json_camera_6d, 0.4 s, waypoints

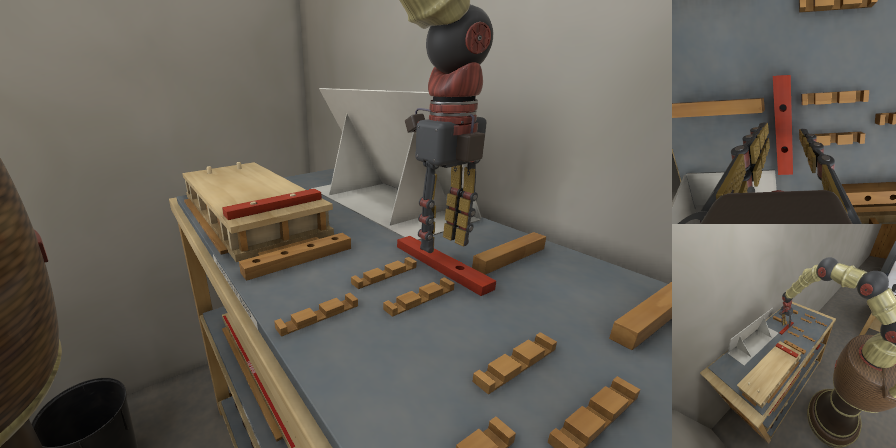R 170 17 582, 4 92 39, -86 23 -45, 49. Base. Camera 321, -3 -92 -38
{"arm": {"position": [0.170, 0.017, 0.582], "rotation": [0.503, 0.321, -0.803, -0.864, 0.227, -0.450], "gripper": 0.049}, "base": [0.000, 0.000, 0.000]}

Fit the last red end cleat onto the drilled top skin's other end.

{"arm": {"position": [0.172, 0.049, 0.595], "rotation": [0.495, 0.324, -0.806, -0.868, 0.223, -0.444], "gripper": 0.050}, "base": [0.000, 0.000, 0.000]}
